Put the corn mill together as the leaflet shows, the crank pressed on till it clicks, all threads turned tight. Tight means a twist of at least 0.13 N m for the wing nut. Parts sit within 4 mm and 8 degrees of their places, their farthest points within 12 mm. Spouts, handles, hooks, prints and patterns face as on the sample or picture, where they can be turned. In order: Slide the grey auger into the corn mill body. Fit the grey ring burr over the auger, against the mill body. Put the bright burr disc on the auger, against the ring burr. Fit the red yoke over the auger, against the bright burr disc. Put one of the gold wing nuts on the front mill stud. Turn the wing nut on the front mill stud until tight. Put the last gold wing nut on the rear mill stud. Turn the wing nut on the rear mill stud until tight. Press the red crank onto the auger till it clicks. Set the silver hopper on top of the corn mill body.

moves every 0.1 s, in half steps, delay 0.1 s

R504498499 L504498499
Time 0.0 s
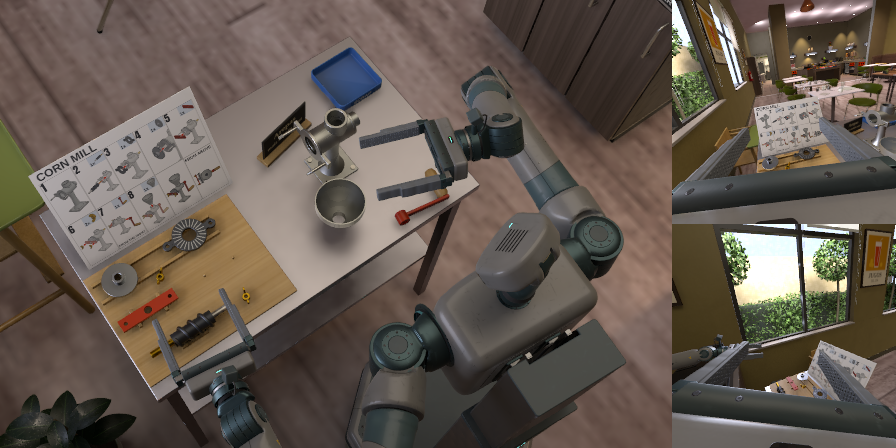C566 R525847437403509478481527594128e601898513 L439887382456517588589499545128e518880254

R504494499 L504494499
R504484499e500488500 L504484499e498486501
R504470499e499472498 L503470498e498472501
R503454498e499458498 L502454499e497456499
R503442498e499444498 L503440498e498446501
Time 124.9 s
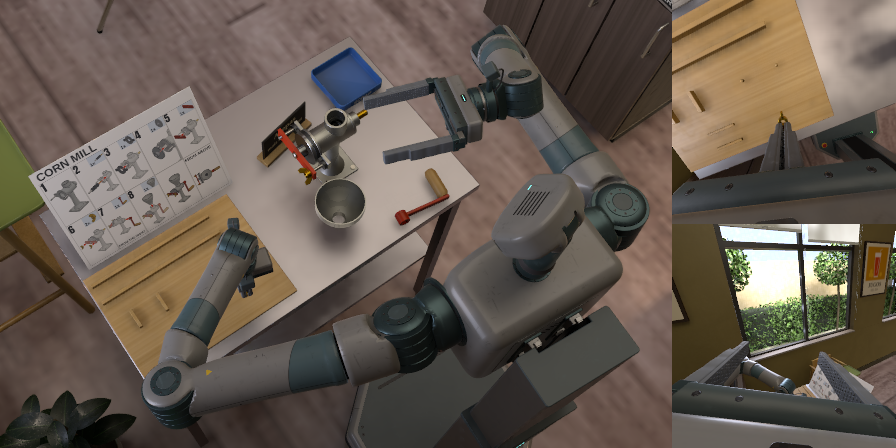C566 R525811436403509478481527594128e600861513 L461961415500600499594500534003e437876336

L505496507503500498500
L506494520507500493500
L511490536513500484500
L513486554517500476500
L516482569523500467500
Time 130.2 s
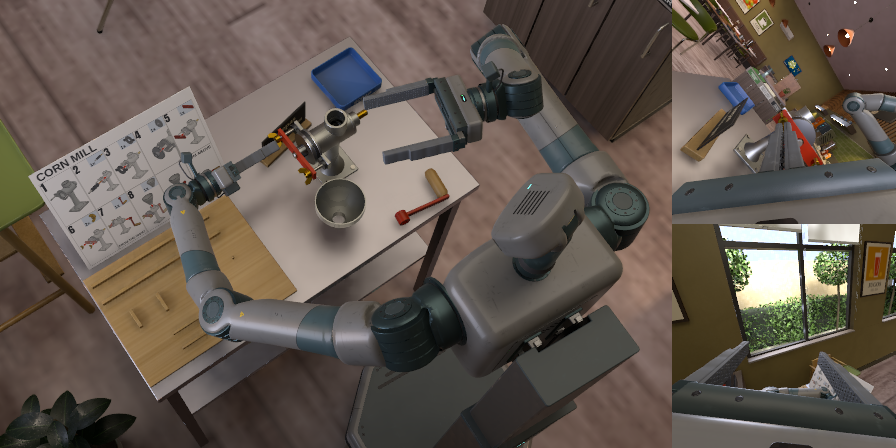C566 R525811436403509478481527594128e600861513 L479938501582500557530415457003e456917386

L500504510611498576500
L498502511611498576500
L498498511611498576500
L498496511606498573500
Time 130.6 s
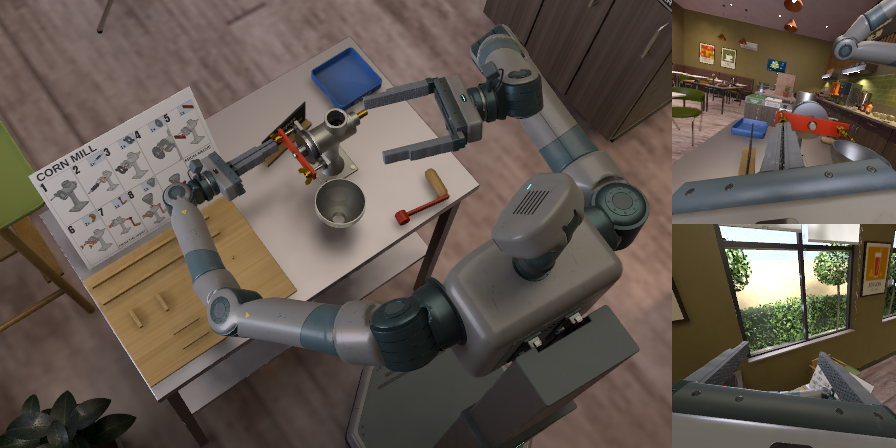C566 R525811436403509478481527594128e600861513 L478939503582500557556476420003e460921389

L496496505577498551500
L496496501544500528500
hold
L498496497
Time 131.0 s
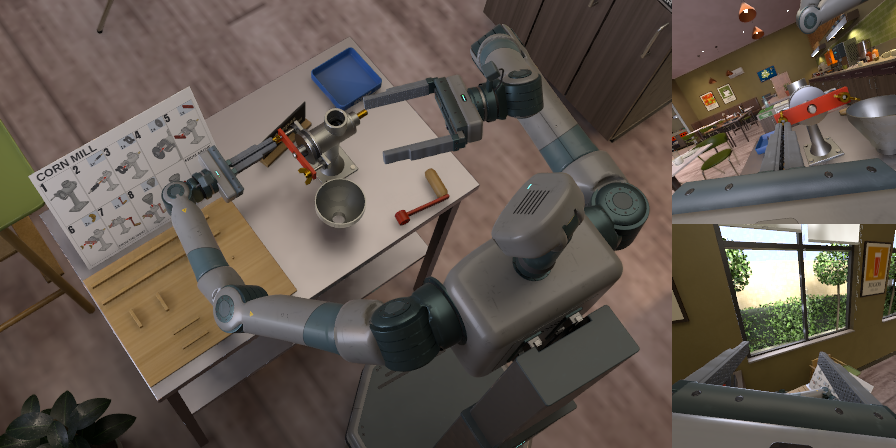C566 R525811437403509478481527594128e600861513 L477939504582500557555526421003e463923392

hold
hold
L499496496500500500539
hold
hold
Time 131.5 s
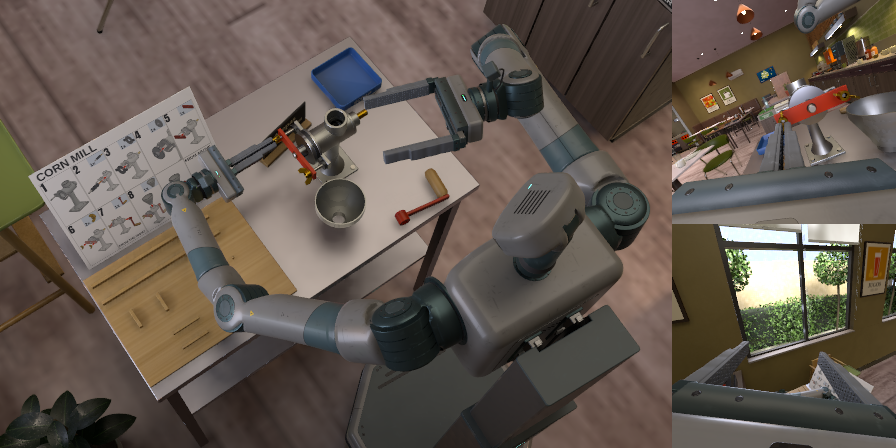C566 R525811437403509478481527594128e600861513 L477939504582500557555526421017e463923392

hold
L500502510
L492508527
L485506542
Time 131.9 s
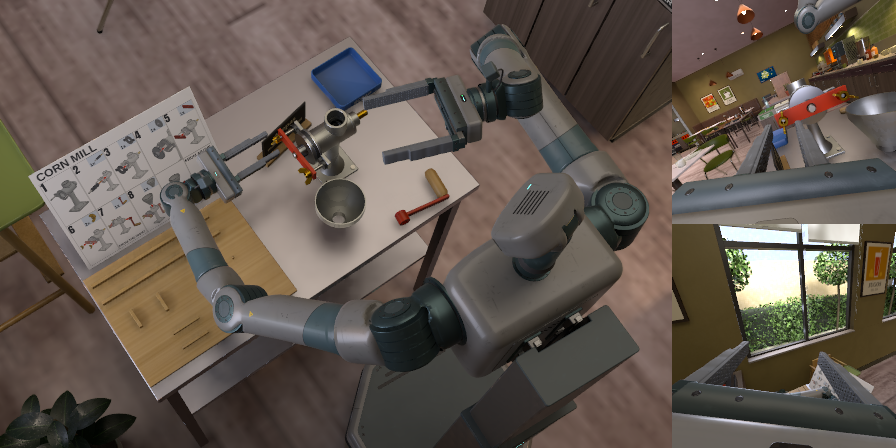C566 R525811436403509478481527594128e600861513 L476940504582500557555526421042e463922394

L480496548
L483474539
L490450524
L501436502
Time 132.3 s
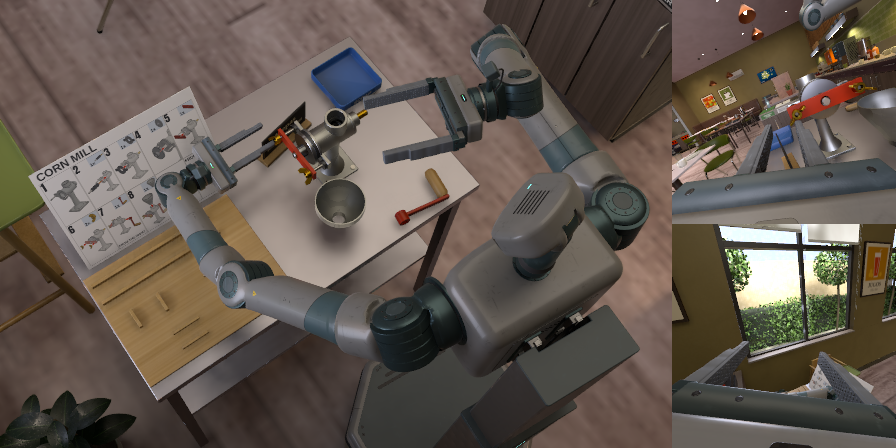C566 R525811437403509478481527594128e600861513 L473940511582500557555526421042e465917405

L512434479
L525452466
L531486457502500499500
L528520466
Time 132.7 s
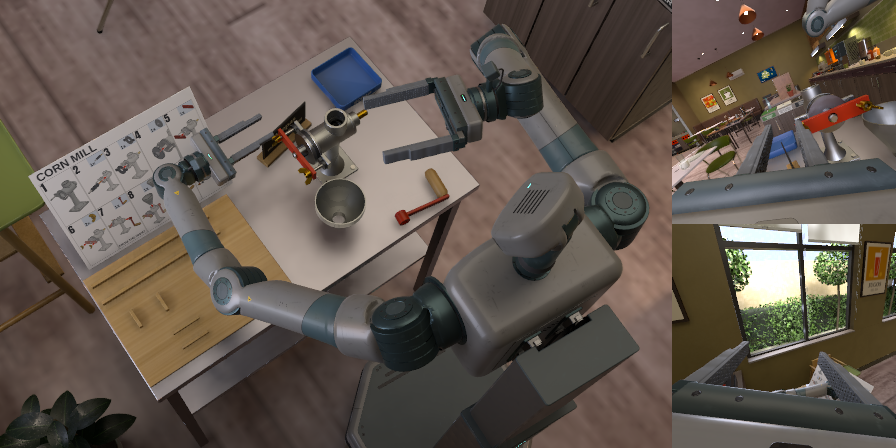C566 R525811436403509478481527594128e600861513 L474930510582501557555527421042e461917398

L518548480
L504560502
L489558522
L481532535
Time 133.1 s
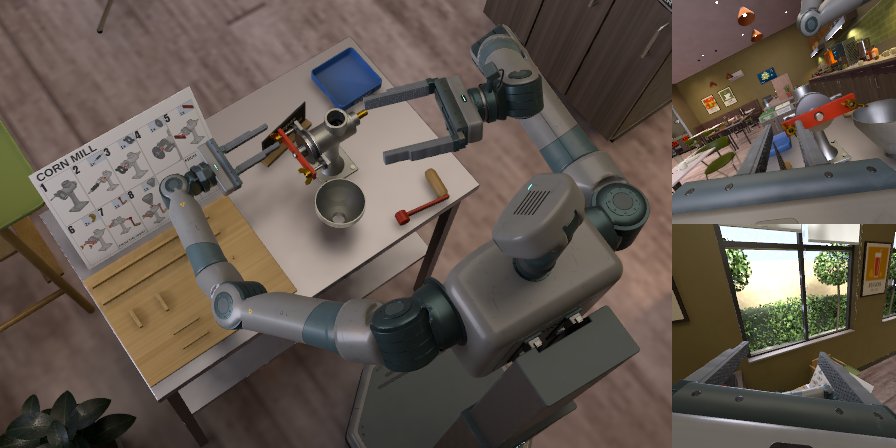C566 R525811436403509478481527594128e600861513 L476937506582499557555527421042e464921397

L478498539
L485466527
L497440509
L509434489
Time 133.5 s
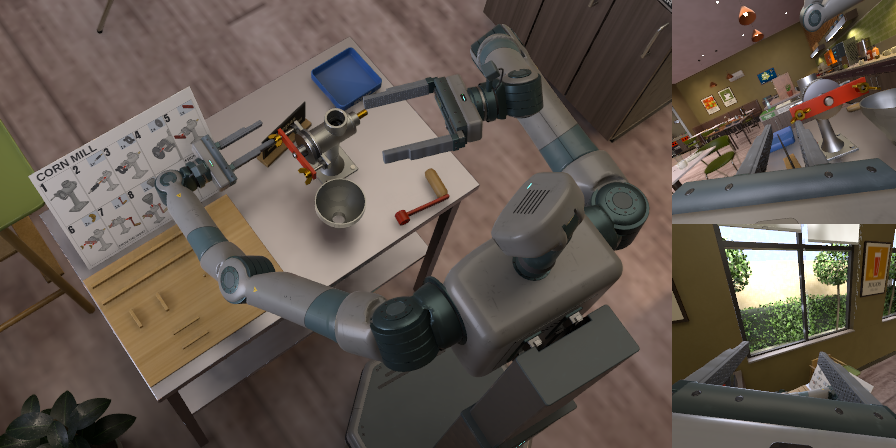C566 R525811437403509478481527594128e600861513 L472938512582499557555527421042e465915406

L521440471
L529470461
L530504460
L524536471
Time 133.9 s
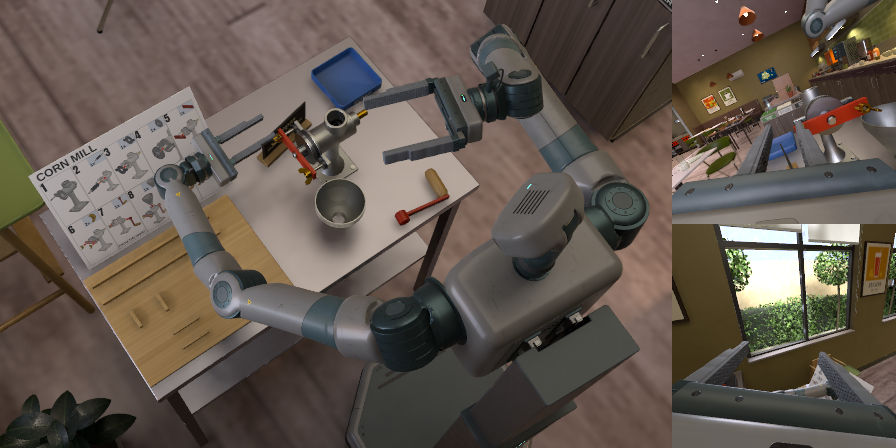C566 R525811436403509478481527594128e600861513 L475930508582500557555527421042e461919394

L512558492
L495558513
L483546531
L477514538
